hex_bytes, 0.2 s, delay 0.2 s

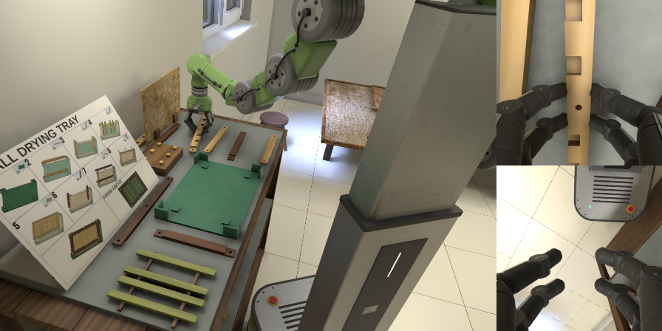R 513 539 950, 0 100 0, -94 0 -35, 33, tips 18 -25 147, 18 24 147, -18 24 147, -18 -24 147. L -135 622 1140, 0 100 1, -100 0 6, 17, tips 18 16 146, 18 -18 146, -18 -17 146, -18 16 145. Base. Camera 665, 5 56 83, 100 -10 0

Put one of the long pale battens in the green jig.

800800800800800800BD38008008008008008008008008008008008009857F27387F37F8816FA5800800800800800800800800800800800800800800800
